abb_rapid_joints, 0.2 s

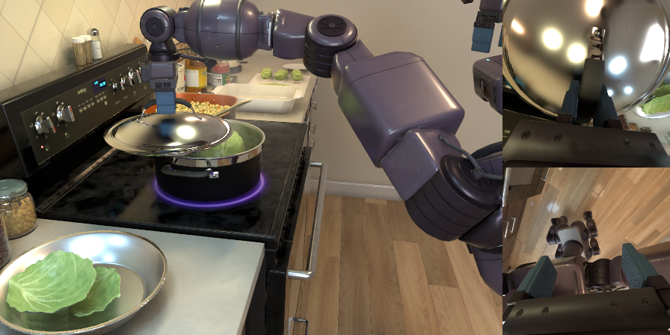R joints 149 84 -55 122 -37 114 -92, 439 -202 351, 0 0 -100, 0 -100 0, 94. L joints 153 22 118 63 57 93 13, 794 431 223, -2 0 -100, -87 48 1, 23. Torso joints 101. Camera -149 848 520, 76 -52 -40, -56 -83 1
T_ROB_R: MoveAbsJ [149.5,84.0,-55.1,122.2,-37.1,114.3,-91.7], vmax, fine, tool0;
T_ROB_R: g_MoveTo 94.0;
T_ROB_L: MoveAbsJ [152.8,21.8,117.6,63.1,57.2,92.7,13.0], vmax, fine, tool0;
T_ROB_L: g_MoveTo 22.5;
Set_torso [100.6];

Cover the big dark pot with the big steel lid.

T_ROB_R: MoveAbsJ [149.0,84.2,-55.3,122.5,-37.2,114.1,-91.9], vmax, fine, tool0;
T_ROB_L: MoveAbsJ [152.9,17.4,119.4,61.8,58.4,93.6,18.7], vmax, fine, tool0;
T_ROB_L: g_MoveTo 0.0;
Set_torso [102.3];
